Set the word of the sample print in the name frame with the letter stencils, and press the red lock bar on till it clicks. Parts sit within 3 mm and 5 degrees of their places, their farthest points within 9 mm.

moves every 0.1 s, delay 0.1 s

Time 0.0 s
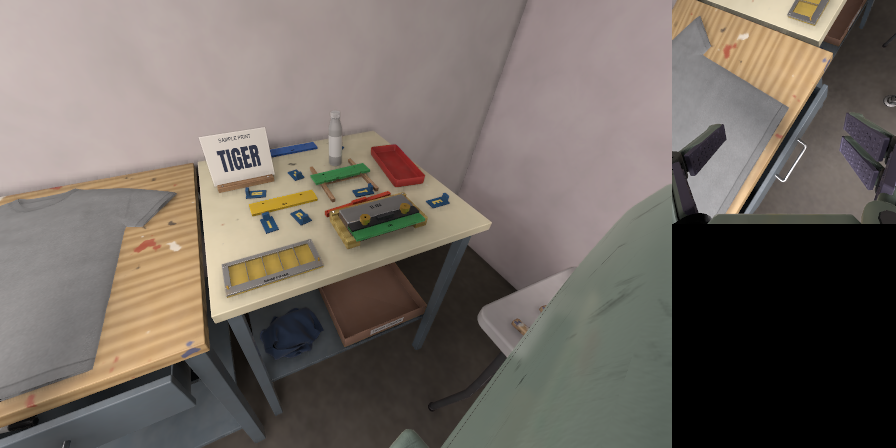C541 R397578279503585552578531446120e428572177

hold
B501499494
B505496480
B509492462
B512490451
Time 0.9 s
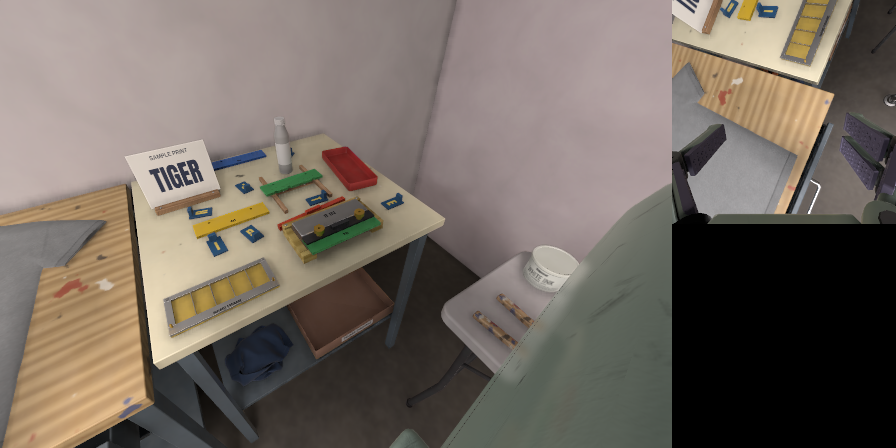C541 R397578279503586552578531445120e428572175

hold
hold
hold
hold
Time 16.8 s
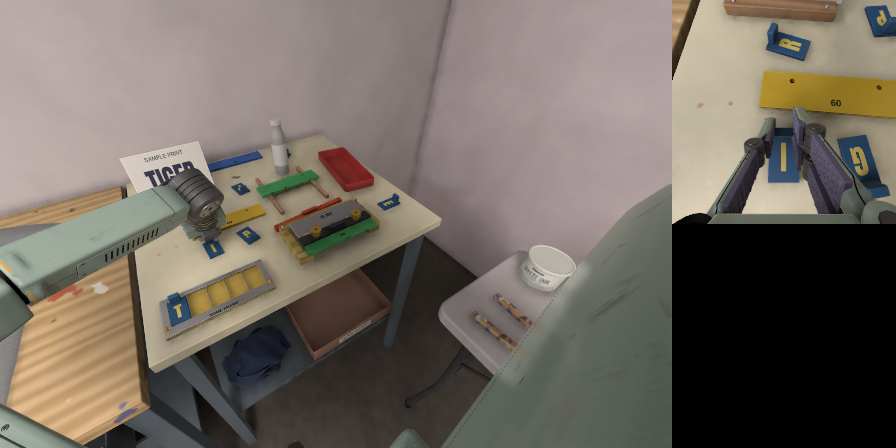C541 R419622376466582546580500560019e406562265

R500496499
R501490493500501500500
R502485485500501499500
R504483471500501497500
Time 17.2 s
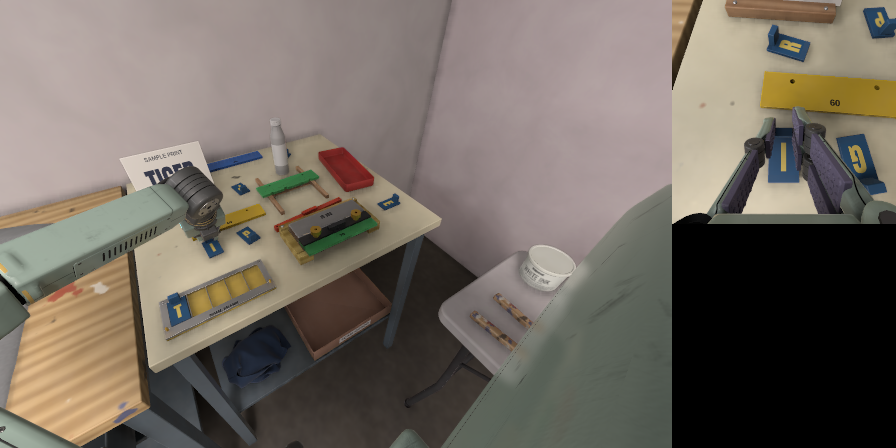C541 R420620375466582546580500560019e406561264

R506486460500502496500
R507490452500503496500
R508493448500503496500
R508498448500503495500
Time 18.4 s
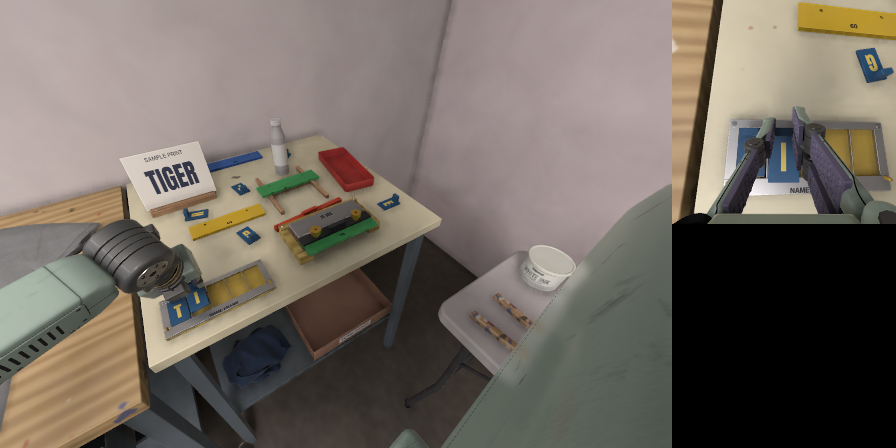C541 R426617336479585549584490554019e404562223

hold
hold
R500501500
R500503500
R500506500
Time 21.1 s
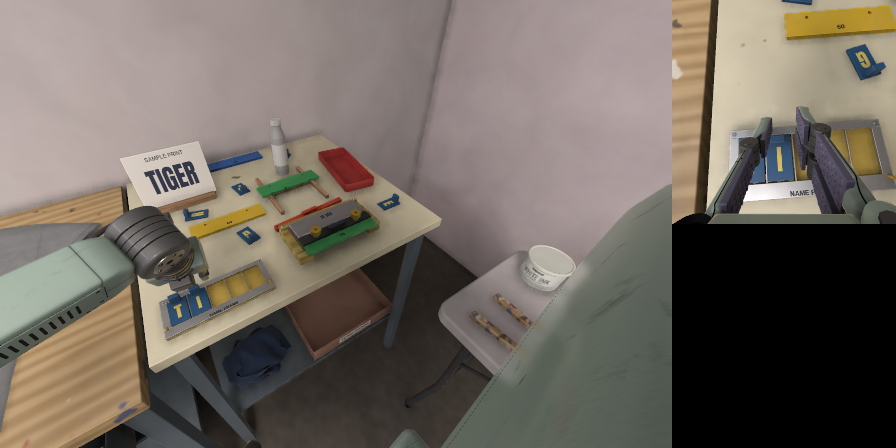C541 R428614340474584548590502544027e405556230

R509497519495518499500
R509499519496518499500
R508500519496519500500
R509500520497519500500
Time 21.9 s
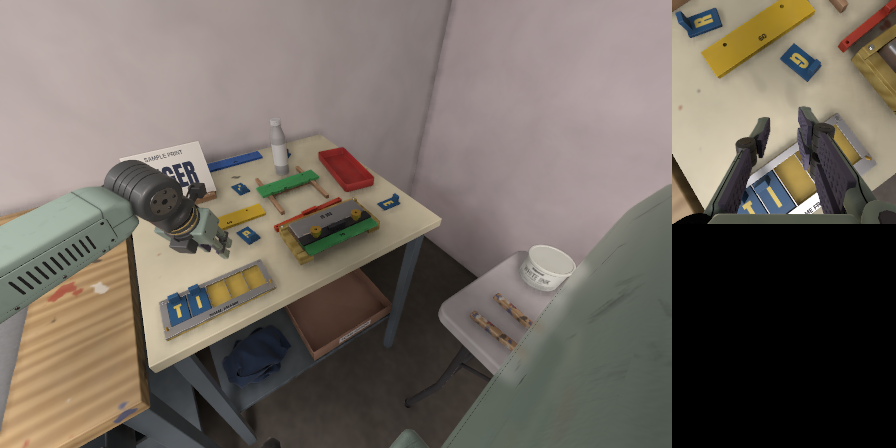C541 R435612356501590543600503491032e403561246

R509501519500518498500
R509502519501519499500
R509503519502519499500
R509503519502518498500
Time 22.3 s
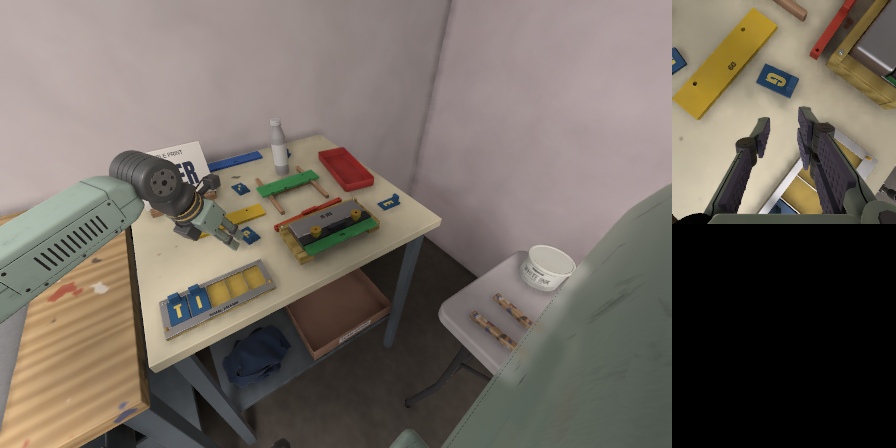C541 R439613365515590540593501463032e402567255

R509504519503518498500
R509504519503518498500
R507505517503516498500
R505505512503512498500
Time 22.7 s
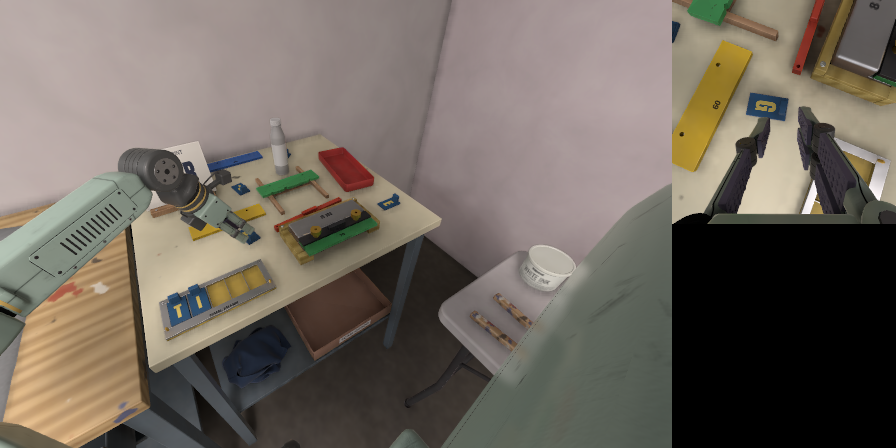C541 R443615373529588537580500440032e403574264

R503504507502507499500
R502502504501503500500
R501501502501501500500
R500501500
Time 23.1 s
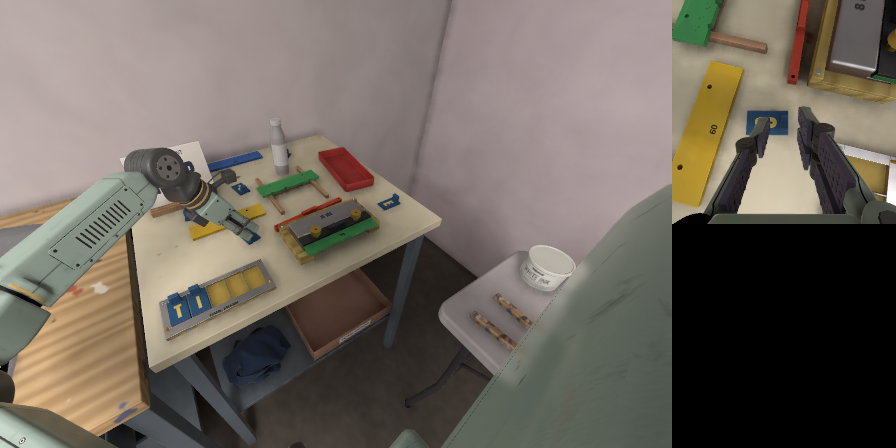C541 R445616377535587536572500430032e404578268

R499500500500500500500
hold
R500500500
hold
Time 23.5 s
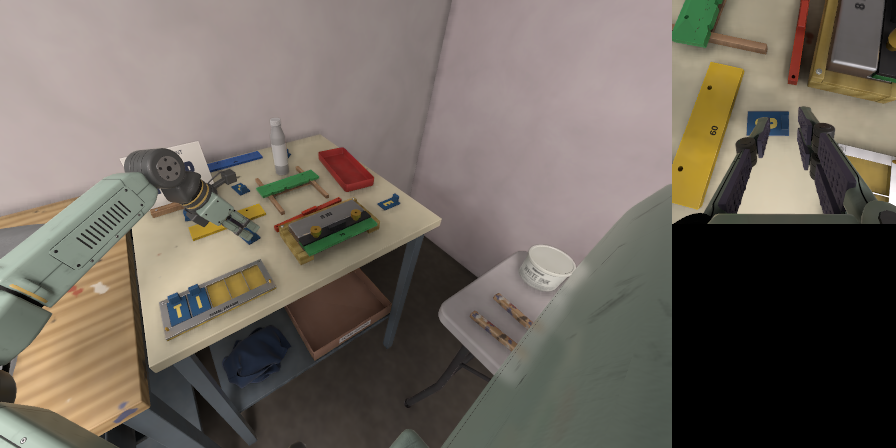C541 R445616377535587536572500430032e404578268

R501501500
R501503501
R502507502
R503510502
R504512502
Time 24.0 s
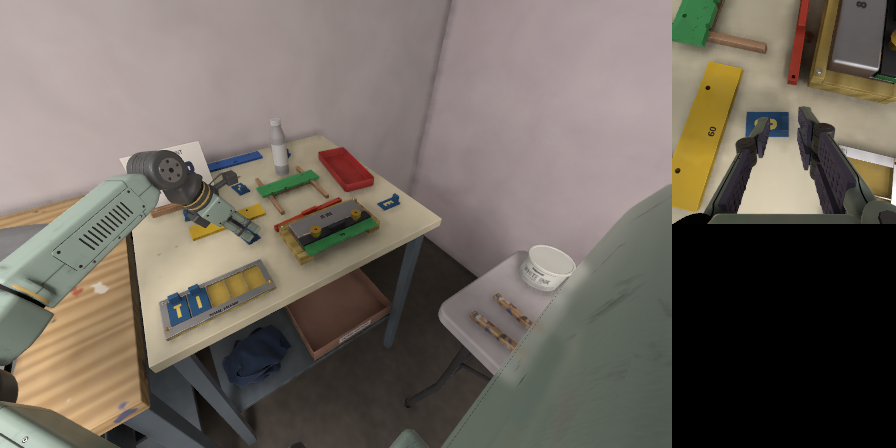C541 R445618377535587536572500430032e404579268

R503512502500500500468
R502509501
R501505500
hold
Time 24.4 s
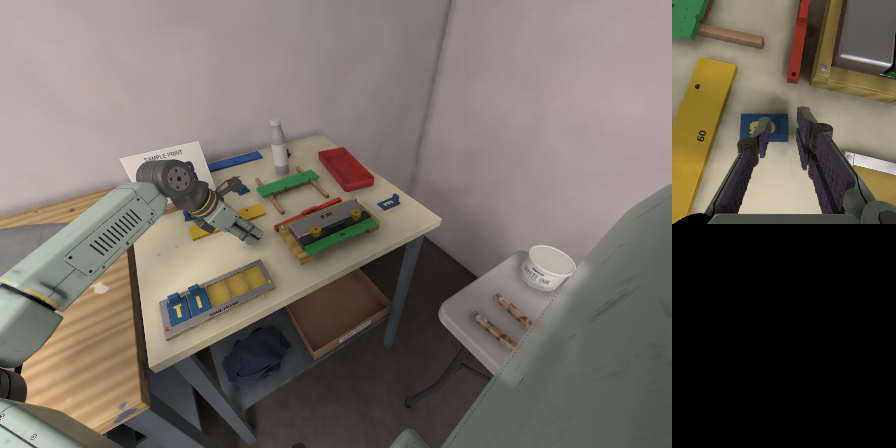C541 R446622378535587536572500430026e404581269

hold
R500500500
hold
hold
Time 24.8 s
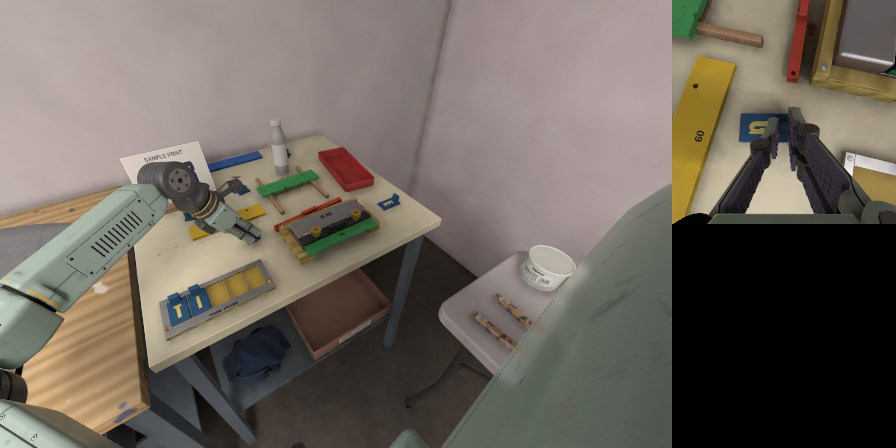C541 R446623378535587536572500430009e404581269

hold
R500498500
R500496500500499500500
R499491499500495500500
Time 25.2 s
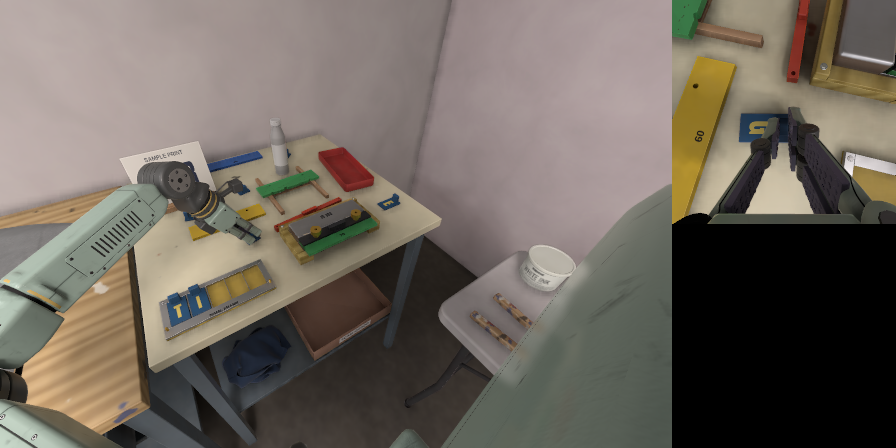C541 R446623378535587536572500430009e404581269

R499488497500491500500
R498487494500487501500
R497489493500483501500
R497492493499481501500
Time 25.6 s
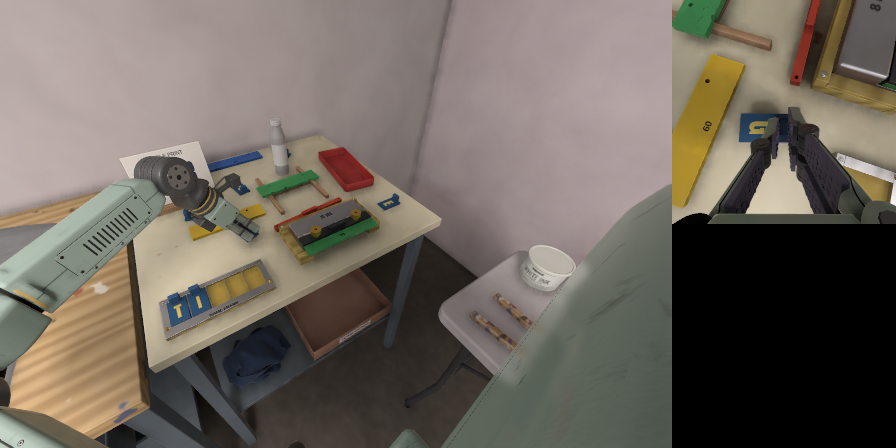C541 R446618377530587540580501440009e404577266

R497495493499481500500
R497495492500481500500
R497496492500481501500
R497496492499480501500
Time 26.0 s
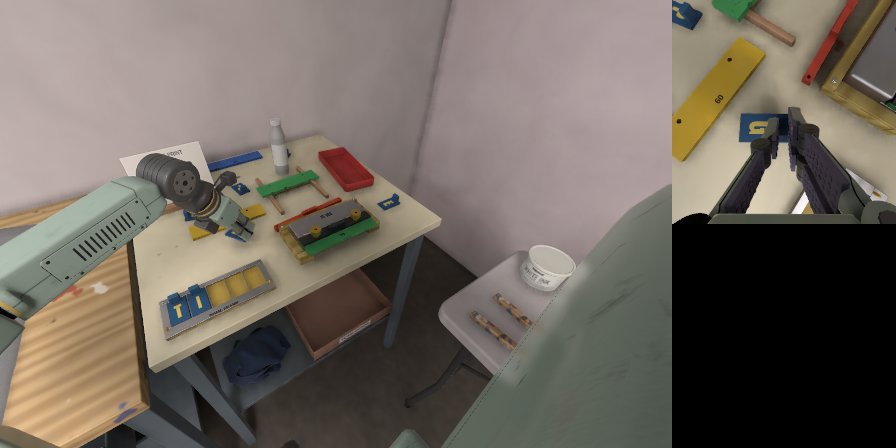C541 R445616374517587546593501464009e403570261

R497496492499480500500
R496497492499481500500
R497497492499481500500
R497497492499480501500
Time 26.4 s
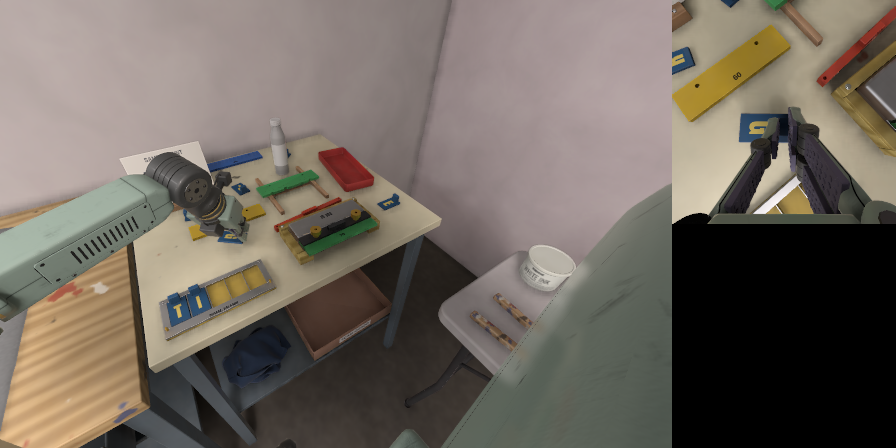C541 R443614370503588548600501492009e404562259

R497498492499480501500
R497498492499480500500
R497498492499480500500
R497498492499481500500
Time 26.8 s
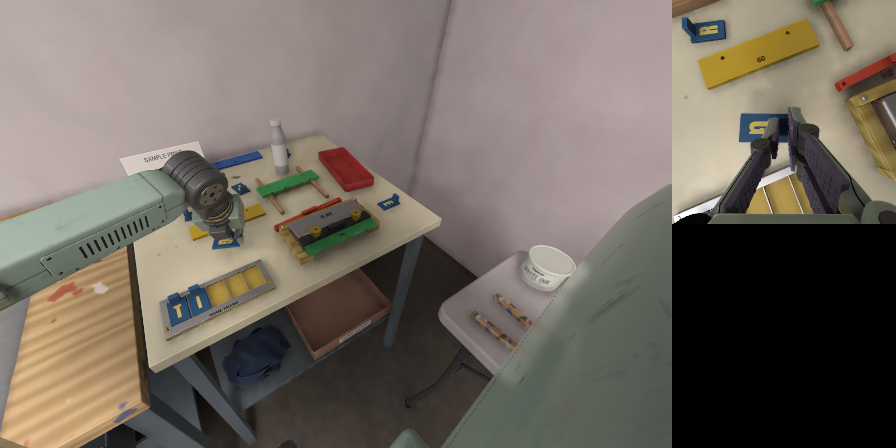C541 R442613367488588545598502521009e406555259

R497498492499481500500e503498508
R497499492499481500500e500507510
R498499492499480500500e502503512
R498499492499481501500
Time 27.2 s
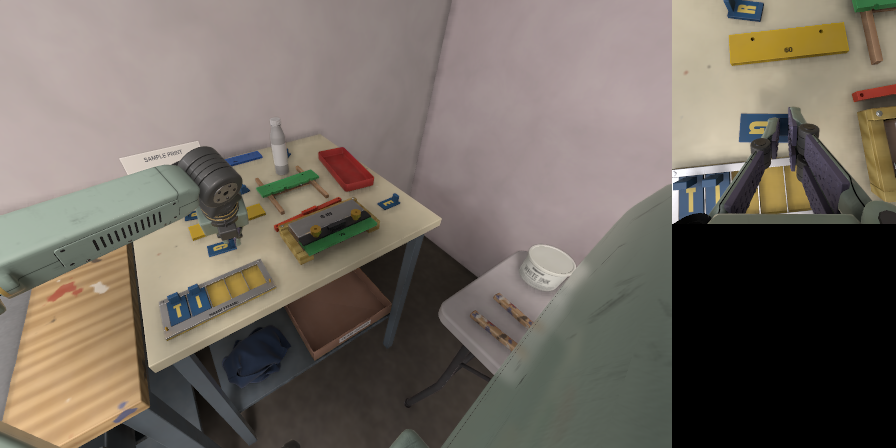C541 R441612363476589539588502548009e407553262

R498499491499481501500
R497499491499481500500e501506511
R497499492499481499500e500512513
R497501492499481500500e502505512
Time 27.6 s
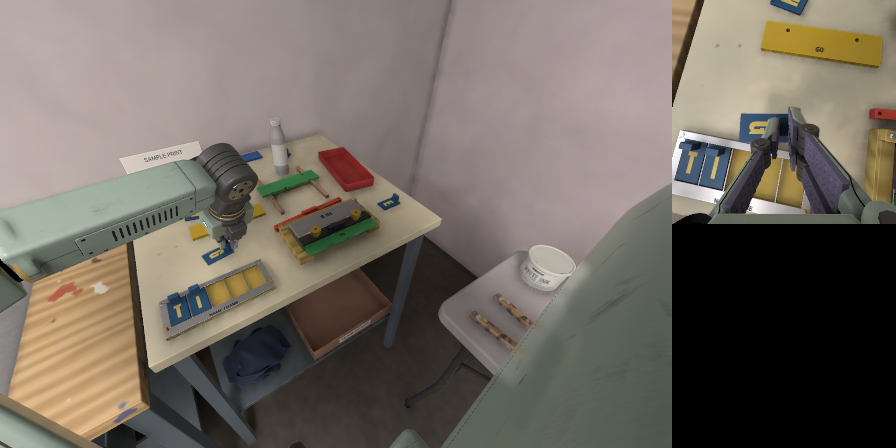C541 R440612360466589530571503571009e409553267

R498500492499480500500
R498499491499480500500
R497500491499481500500
R497501491499481500500
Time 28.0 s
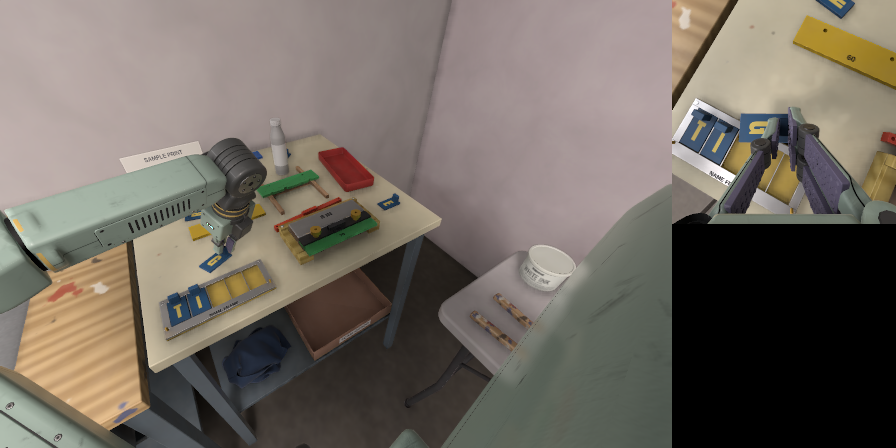C541 R439612356459590518548504588009e410553272

R498500492499480499500
R498500492499480499500
R498501492499481500500e505492505
R498501491500481500500e506491505
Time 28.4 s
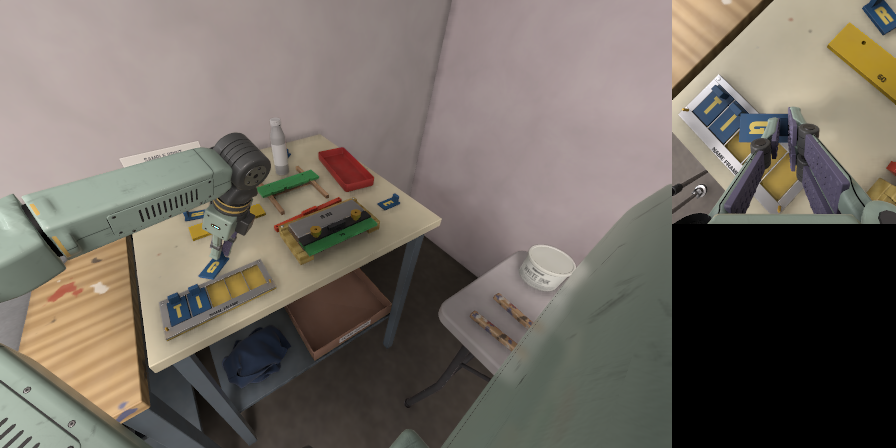C541 R437612352457590505521505598009e412552275

R498501491500481500500e504494504
R497502491499481499500
R498502492499480499500
R499503492500481499500
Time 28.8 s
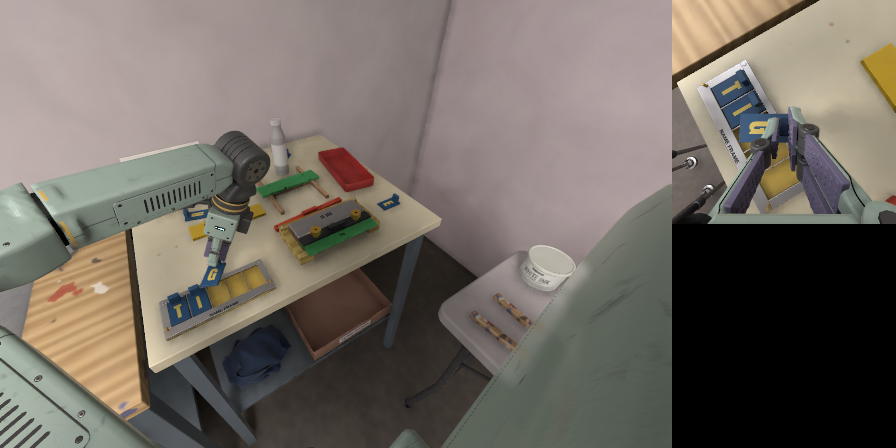C541 R436613348458590492492505600009e414549277

R498503491500481499500
R498505491500481499500
R498506492500481499500
R499508493499483500500
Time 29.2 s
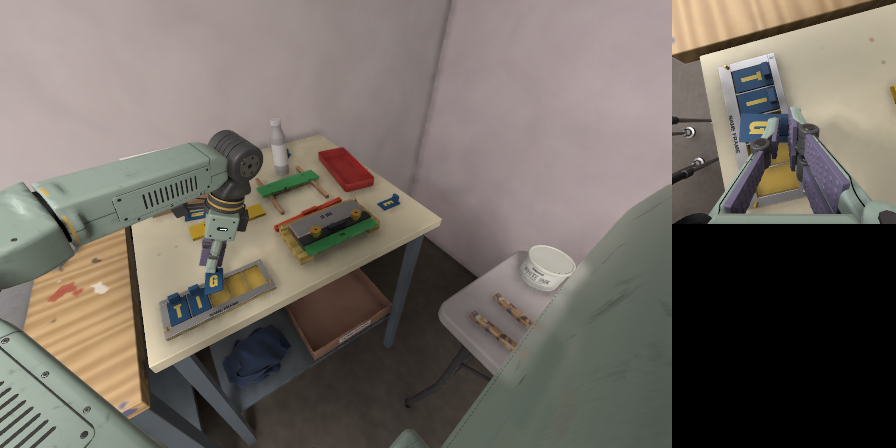C541 R436614345463591481465506593009e414550278

R499508494499487500500
R499507496500492500500
R499504499
R500502500500499500500
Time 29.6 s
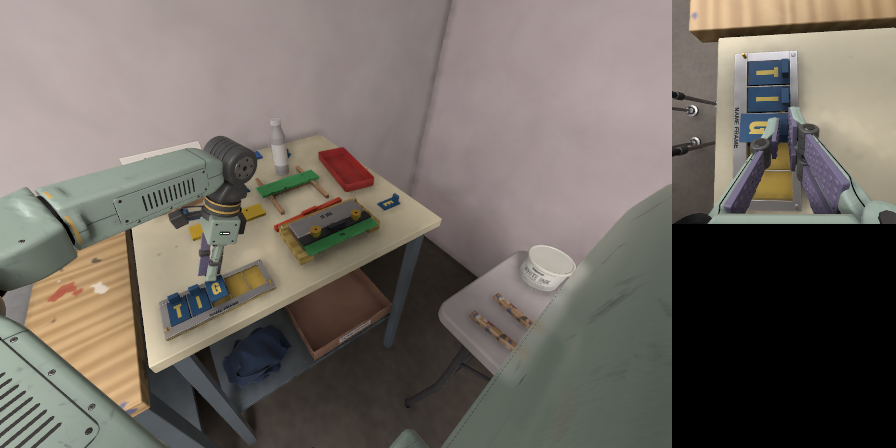C541 R435617342468591473447506585009e414552279

hold
hold
hold
R500501500
R500503500
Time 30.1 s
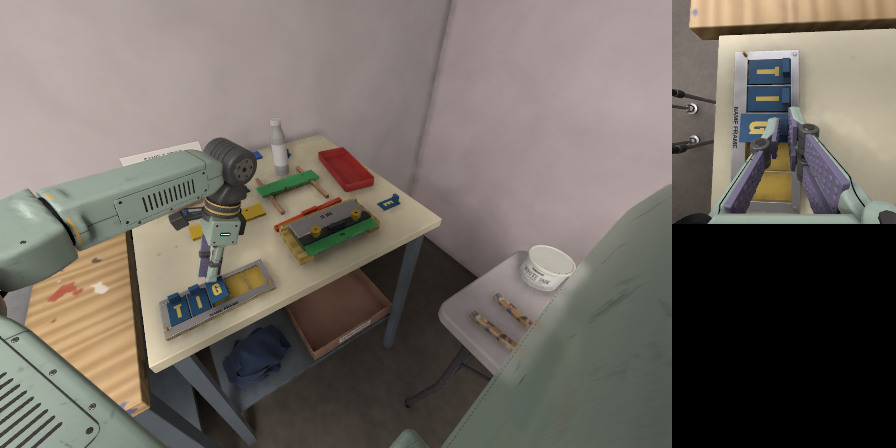C541 R435618342468591473446506584009e414552279

R500506501501500499500
R499507501
R498505501
R498502500
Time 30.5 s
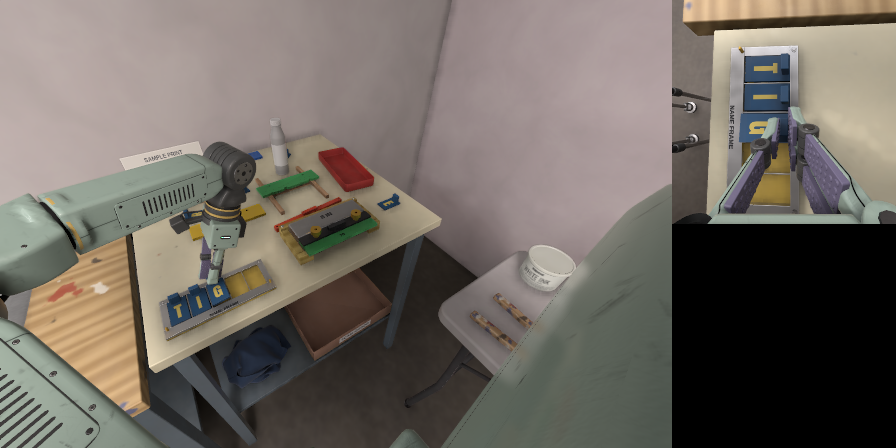C541 R435620343469591474446506584009e413553279

R499501500500500502500
R500502500500500503500
R501502500499500506500
R502503500499500508513
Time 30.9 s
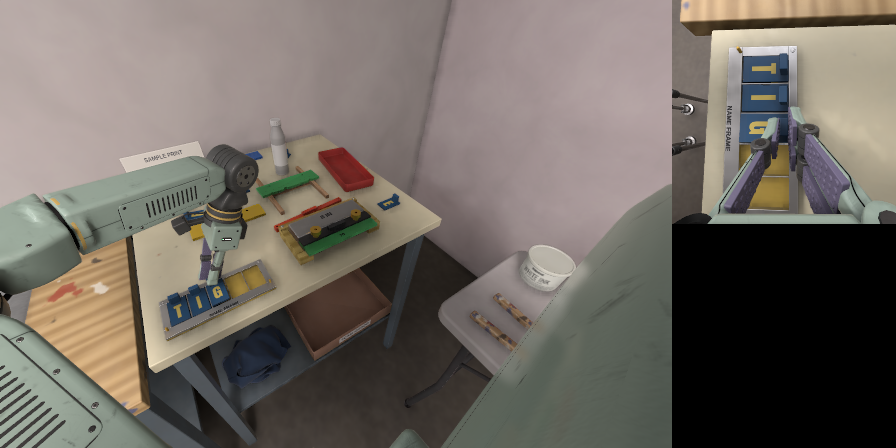C541 R435621343466590474446504584009e414553279

R501502500500500507500
R501502500500500504500
R501501500500500502500
hold
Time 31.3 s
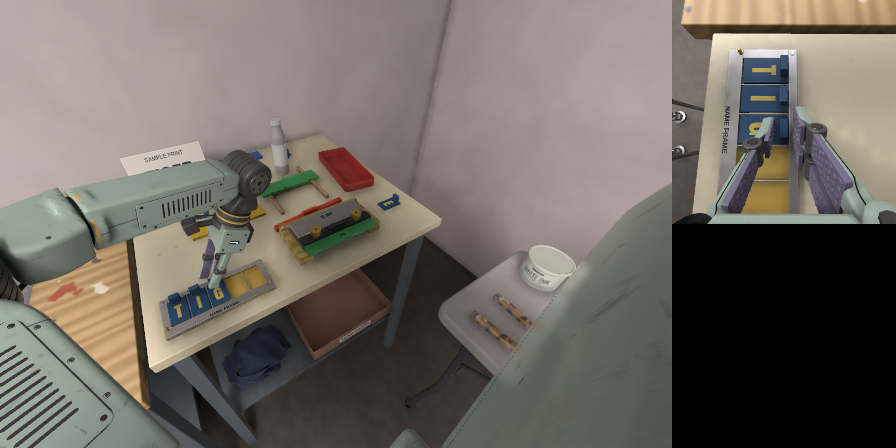C541 R435622343458587473446500584022e416552283

hold
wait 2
R500498500
R500495500
R501488502500501500500
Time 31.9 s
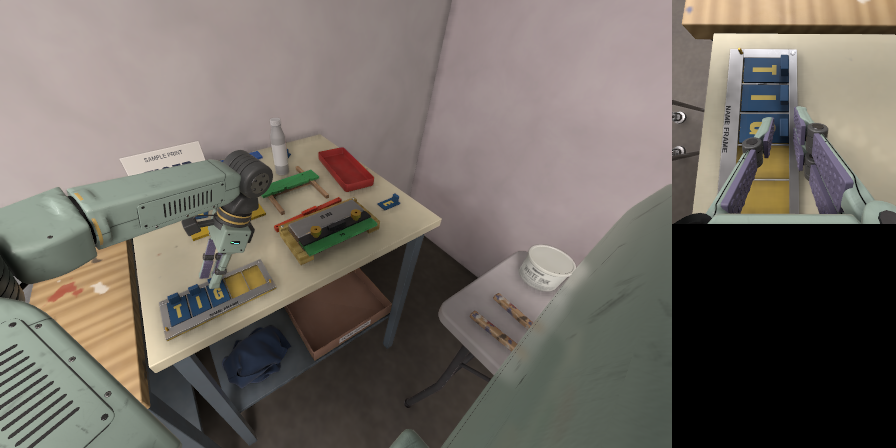C541 R435621343458587473446500584022e416552283

R504481504500504500500
R510479508500509500500
R516482511500513500500
R520485515500517501500
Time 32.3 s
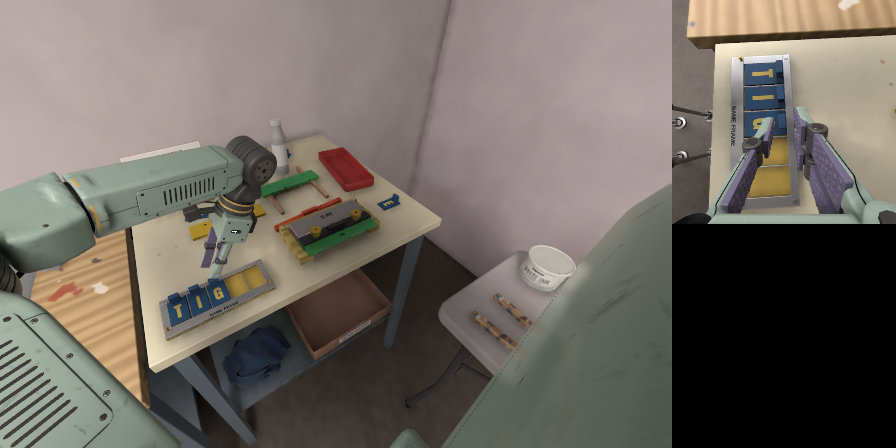C541 R438614345456587477454500589022e417548283

R522489516500518501500e509497512
R523491517500519501500
R522493517500519500519
R521494517500519500500
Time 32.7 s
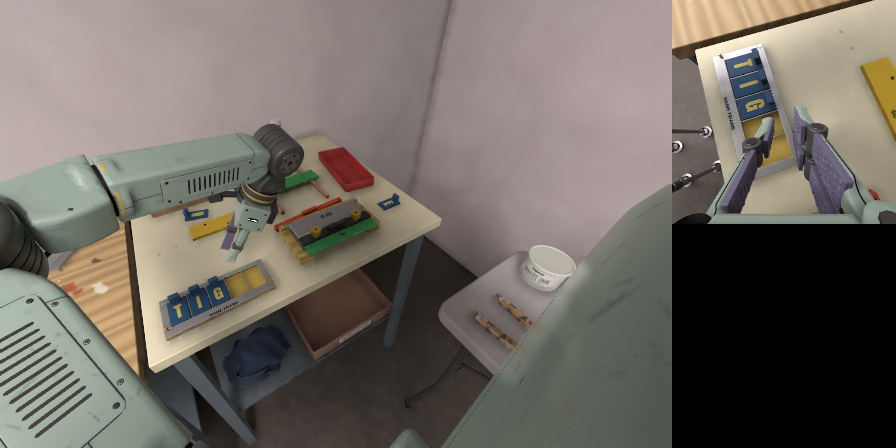C541 R448609352450586490479500598022e422546288

R523494517500519501500
R522495516500519501500
R523495517500519500500
R522495517500519500500
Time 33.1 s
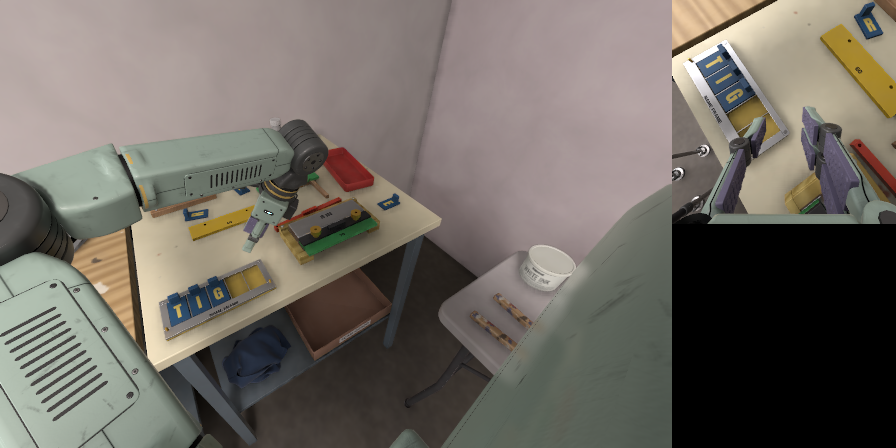C541 R457607359449586504507500600041e425545292

R522496517501519500500
R523496517501519501500
R523496516500519501500
R523497516500519500500
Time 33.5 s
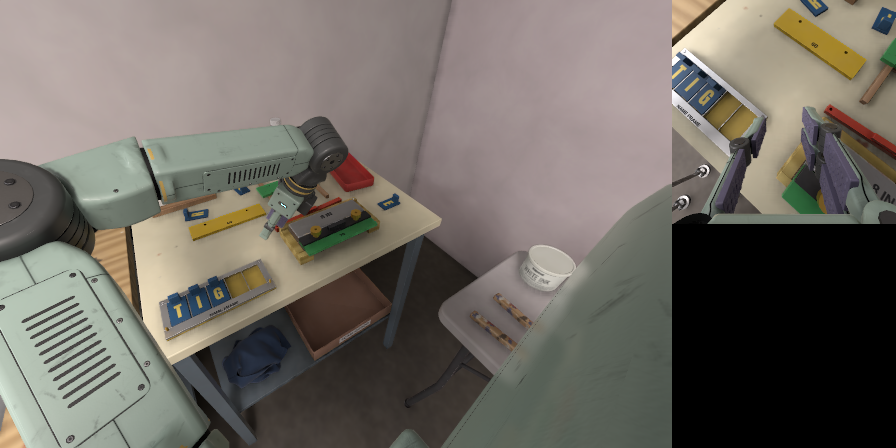C541 R467605367451585518535500594041e429544296

R523498517501519500500
R522497517501519500500
R523497517501519500500e501513509
R523498516501519500500e500521512
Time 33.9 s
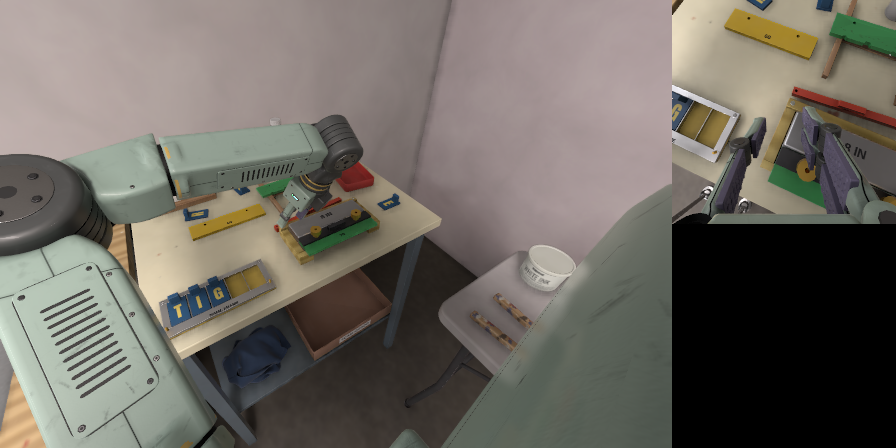C541 R476604374458585532559500581041e431544299

R523499517500519501500e500517510
R522498517501519501500
R523497517501519500500
R522498516501518500500
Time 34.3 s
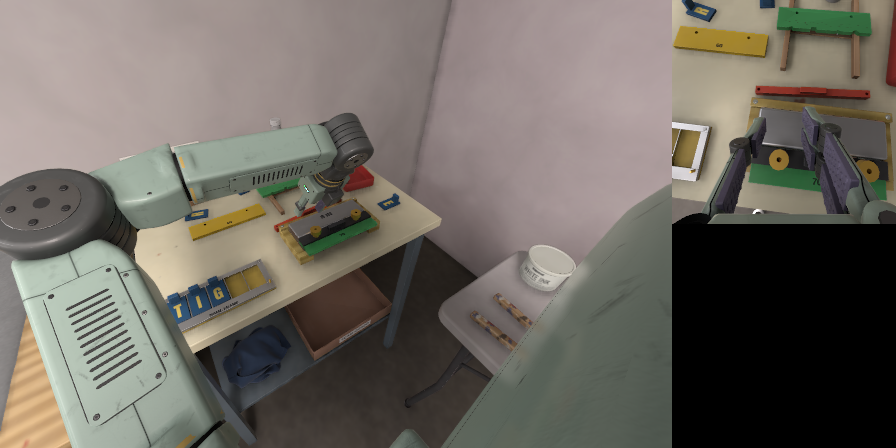C541 R486603381467584543579500561041e432551303

R523499516501519500500
R523499516501519500500
R524499516501519500500
R524499516501519500500
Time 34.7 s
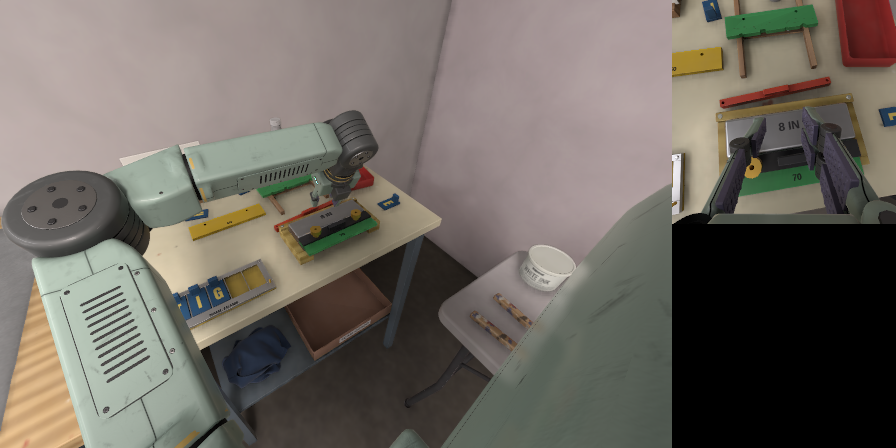C541 R496602388480584551593500537041e434553305

R524500517501520500500
R523500517501520500500
R523500516501519500500
R524500516500519499500
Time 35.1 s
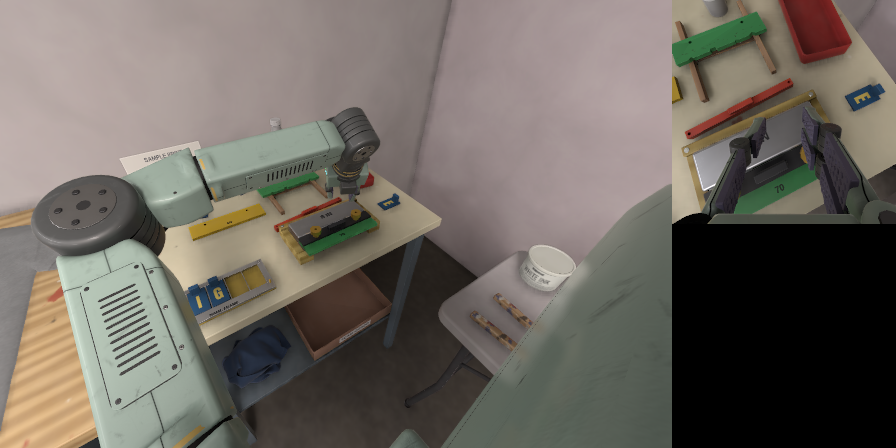C541 R506602395495583555600500509041e436556308

R524501516500519499500
R523501516501519500500
R523502516502519500500
R524502516501519500500
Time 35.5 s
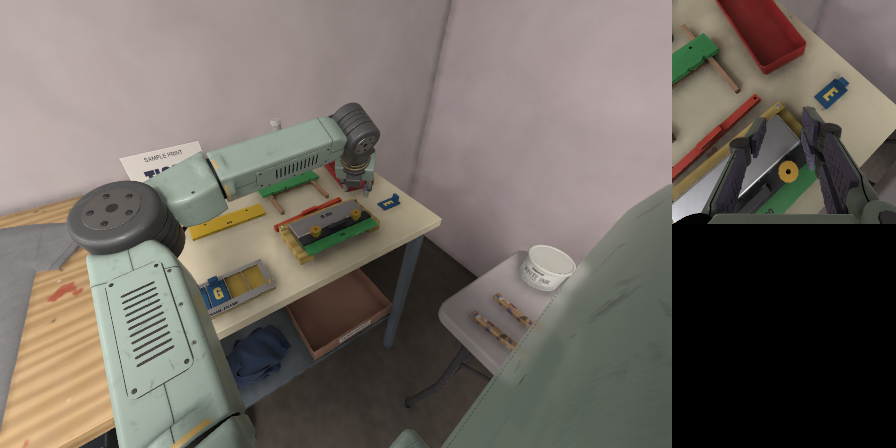C541 R516602402510583554598500481041e439560312

R524503515501519499500
R523503515501519499500
R522504516501519500500
R523504516501519500500
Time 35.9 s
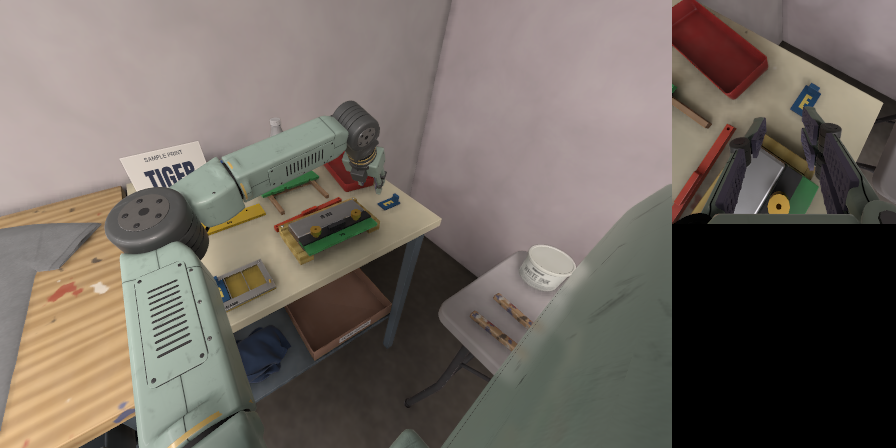C541 R526604408526583550589500455041e443566317

R524506515501519499500
R523507515501519499500
R523509515501519500500
R523512515501518500500
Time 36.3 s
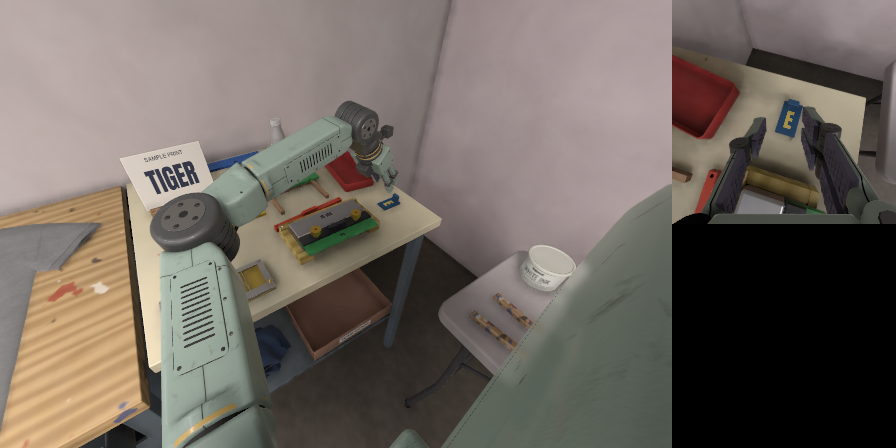C541 R536606415539582541573500432041e452572322

R521515514501517500500
R516517511501514499500
R511517507501510500500
R506512504501505500500
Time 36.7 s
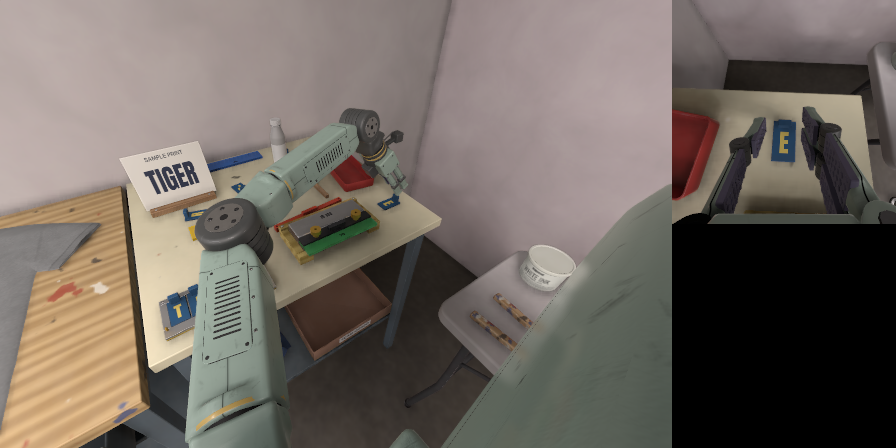C541 R544613420548582532556500417041e463578327

R502506502
R500502500500500500500
hold
R500500500
hold
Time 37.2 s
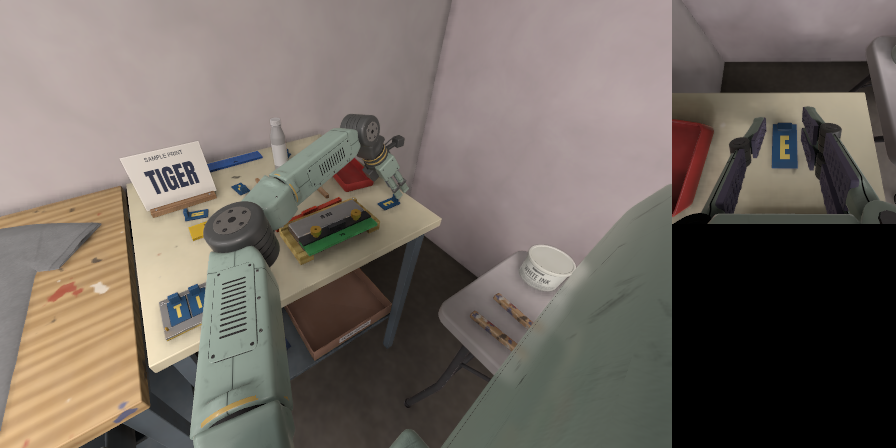C541 R545616421549582531553500415041e465580328

hold
R501501500
R502503501
R504508502
R505511502
R504513502
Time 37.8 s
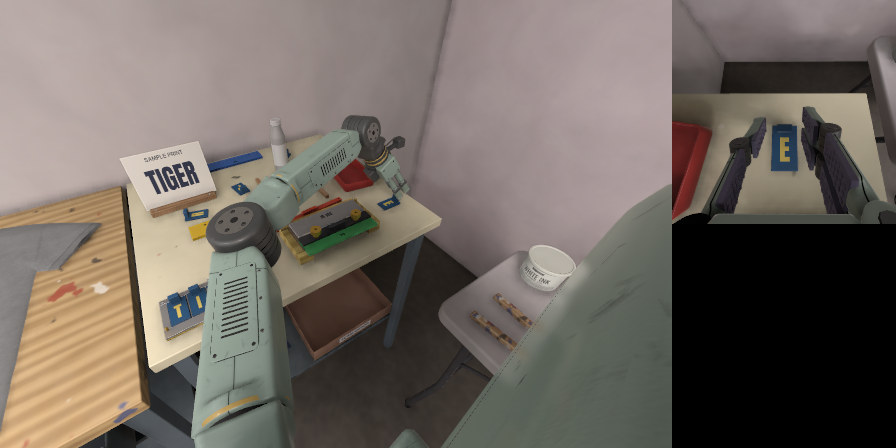C541 R546617421549582531553500415041e466580328

R503513502499500500460
R502509501
R501505500
hold
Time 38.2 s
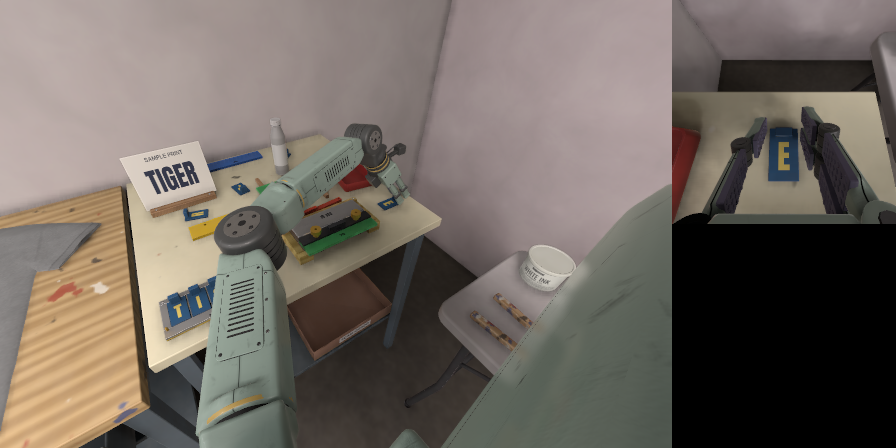C541 R548622422549582530553500415036e468583329

hold
hold
hold
hold
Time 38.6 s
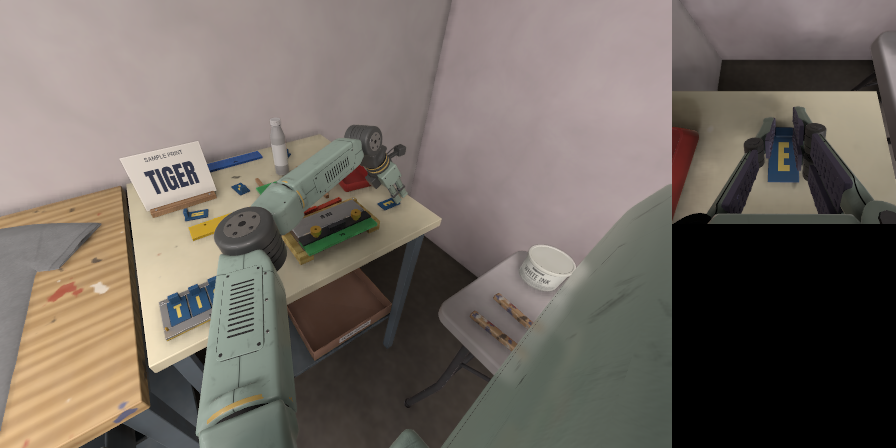C541 R548623422549582530553500415019e467583329

R500498500
R500494500
R497486498500498500500
R493478495500497500500
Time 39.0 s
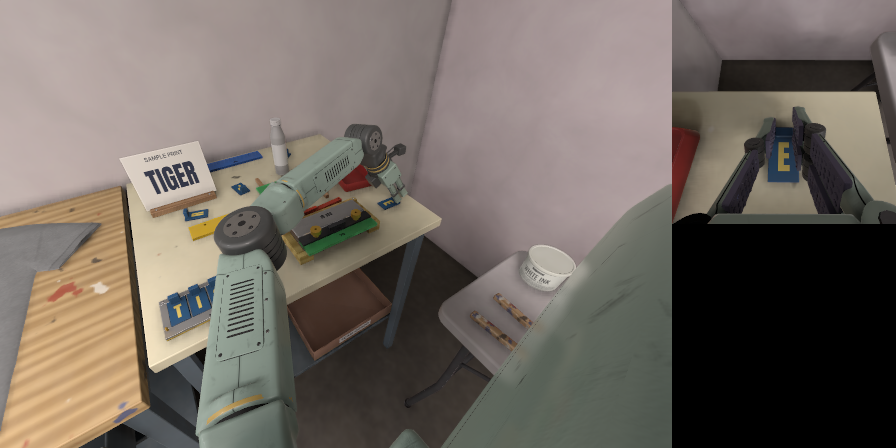C541 R548622422549582530553500415019e468582329

R484471489500493500500
R474469482499489500500
R465471476499486500500
R460477471498483500500
